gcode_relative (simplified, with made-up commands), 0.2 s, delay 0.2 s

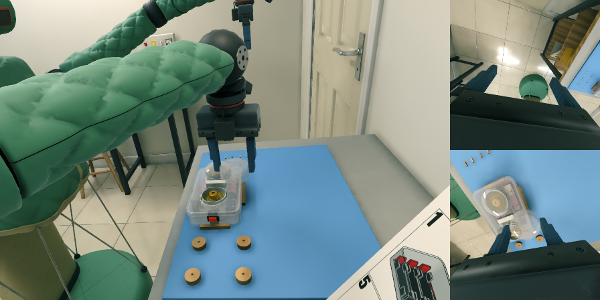R 706 -223 110, 1 0 -100, 98 -18 1, 60. L 762 339 259, 0 0 -100, 0 -100 0, 110. Base. Camera 737 -693 402, -9 87 -48, 99 4 -11

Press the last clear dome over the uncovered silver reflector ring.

T1 G91 G1 X-6.0 Y-4.1 Z-8.8 A0.0 B0.0 C0.0 S49.8
T2 G91 G1 X0.6 Y0.5 Z-0.6
